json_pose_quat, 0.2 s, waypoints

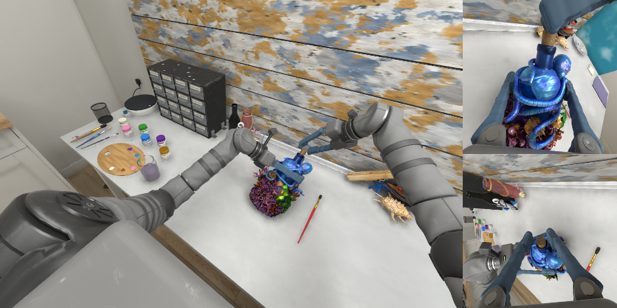R 692 116 946, 12 61 -78, 33 -77 -55, 31. L 617 130 861, 37 -74 -56, -62 -65 45, 107. Camera 88 47 1431, 59 41 -70, 57 -82 0
{"right": {"position": [0.692, 0.116, 0.946], "rotation": [0.309, -0.934, -0.140, -0.110], "gripper": 0.031}, "left": {"position": [0.617, 0.130, 0.861], "rotation": [0.348, 0.852, -0.235, 0.312], "gripper": 0.107}}

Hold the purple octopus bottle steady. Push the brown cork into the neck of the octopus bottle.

{"right": {"position": [0.694, 0.116, 0.949], "rotation": [0.310, -0.934, -0.141, -0.109]}, "left": {"position": [0.616, 0.130, 0.862], "rotation": [0.344, 0.853, -0.237, 0.314], "gripper": 0.097}}
